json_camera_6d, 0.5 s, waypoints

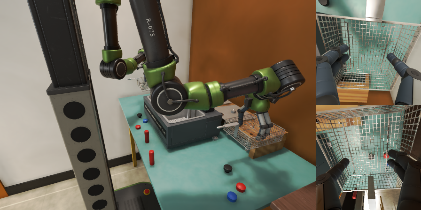R 357 91 643, 4 90 43, 29 40 -87, 85, tips 0 -52 146, 12 50 147, -12 50 147. L -77 -173 1238, 3 90 44, -34 -40 85, 85, tips 0 51 146, 12 -51 147, -12 -51 147. Base. Camera 1321, -3 -90 -43
{"right": {"position": [0.357, 0.091, 0.643], "rotation": [0.956, -0.156, 0.248, 0.291, 0.401, -0.869], "gripper": 0.085, "thumb": [0.000, -0.052, 0.146], "index": [0.012, 0.050, 0.147], "middle": [-0.012, 0.050, 0.147]}, "left": {"position": [-0.077, -0.173, 1.238], "rotation": [-0.939, 0.173, -0.297, -0.343, -0.403, 0.848], "gripper": 0.085, "thumb": [0.000, 0.051, 0.146], "index": [0.012, -0.051, 0.147], "middle": [-0.012, -0.051, 0.147]}, "base": [0.000, 0.000, 0.000]}

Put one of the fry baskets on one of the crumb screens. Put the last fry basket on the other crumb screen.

{"right": {"position": [0.248, 0.041, 0.703], "rotation": [0.938, -0.174, 0.299, 0.345, 0.399, -0.850], "gripper": 0.126, "thumb": [0.000, -0.084, 0.136], "index": [0.012, 0.081, 0.138], "middle": [-0.012, 0.081, 0.138]}, "left": {"position": [-0.020, -0.143, 1.112], "rotation": [-0.939, 0.170, -0.299, -0.343, -0.400, 0.850], "gripper": 0.126, "thumb": [0.000, 0.085, 0.136], "index": [0.012, -0.080, 0.138], "middle": [-0.012, -0.081, 0.138]}, "base": [0.000, 0.000, 0.000]}
